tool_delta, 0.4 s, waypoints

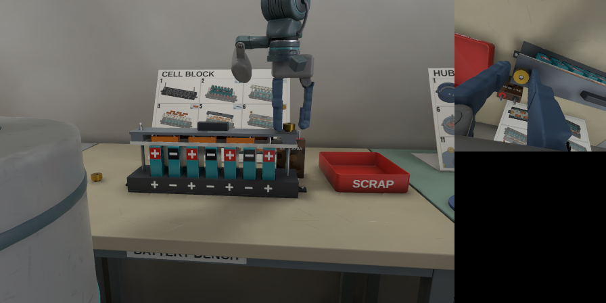R 118 128 737, 0 100 0, -100 0 7, 37. Base. Camera 1079, 0 25 97, 100 1 0

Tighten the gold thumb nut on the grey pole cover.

R512493501500500391500 B500500500
